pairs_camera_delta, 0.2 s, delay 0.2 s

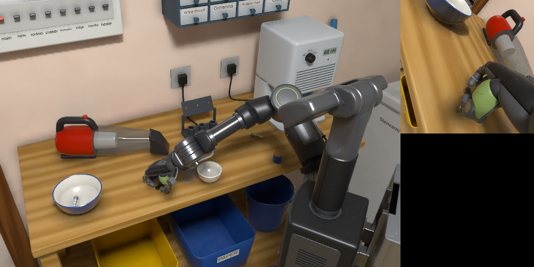R -133 173 1204, -1 81 58, -85 -31 42, 13, tips 18 31 97, 21 69 97, 6 50 70, -12 46 64, -26 44 58. Camera 1722, 1 -81 -58

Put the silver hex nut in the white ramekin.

position x=+1 y=+3 z=+2 rotation rx=+0.1 ry=+0.2 rz=-0.1 grip=-7 thumb thumb_x=+0 thumb_y=+4 thumb_z=+0 index index_x=+1 index_y=-8 index_z=-1 middle middle_x=+0 middle_y=+0 middle_z=+0 ring ring_x=+0 ring_y=+0 ring_z=+0 little little_x=+0 little_y=+0 little_z=-1
